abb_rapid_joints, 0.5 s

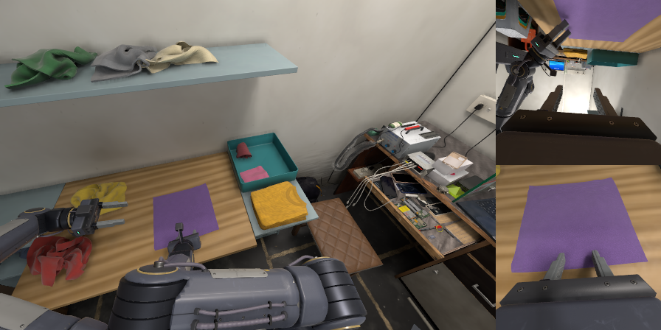R joints -80 88 -29 100 -101 18 -12, 415 143 800, 70 4 -71, 6 -100 1, 52. L joints 53 53 25 70 25 93 52, 472 322 987, 0 -97 -25, 100 0 0, 60. Torso joints 559. Base. Camera 49 -19 1572, 65 -19 -73, -28 -96 0
T_ROB_R: MoveAbsJ [-80.3,87.8,-29.3,100.4,-100.9,18.2,-11.6], vmax, fine, tool0;
T_ROB_R: g_MoveTo 52.0;
T_ROB_L: MoveAbsJ [52.8,53.3,24.9,69.9,25.3,92.6,52.3], vmax, fine, tool0;
T_ROB_L: g_MoveTo 59.8;
Set_torso [559.0];
Set_base [0.0,0.0,0.0];

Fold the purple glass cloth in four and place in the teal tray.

T_ROB_R: MoveAbsJ [-79.9,88.8,-28.9,99.6,-101.4,18.6,-10.7], vmax, fine, tool0;
T_ROB_L: MoveAbsJ [52.7,53.4,24.9,69.8,25.3,92.6,52.3], vmax, fine, tool0;
